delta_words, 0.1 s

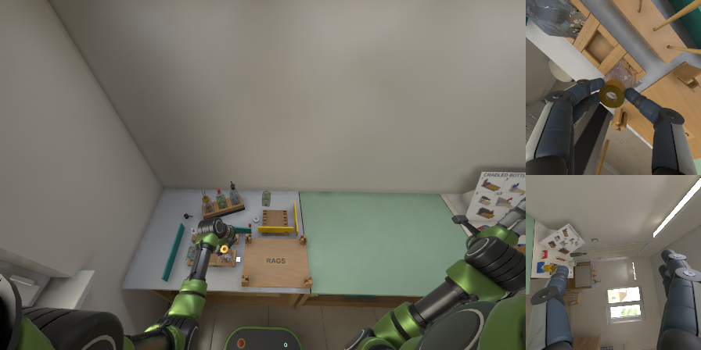R 634 460 263, 81 -4 59, -3 -100 -2, 126, tips 0 -75 146, 12 74 147, -12 74 147. L -181 939 368, -18 98 -13, 79 22 58, 28, tips 0 24 145, 12 -20 146, -12 -23 147. Base. Camera 1079, 0 75 66, 100 0 0

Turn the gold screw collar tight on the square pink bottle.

R right 0 tipaway 0i500500500m500500500 L right 2 down 1 near 1 cw 38 close 15t500489497i500509498m500510497
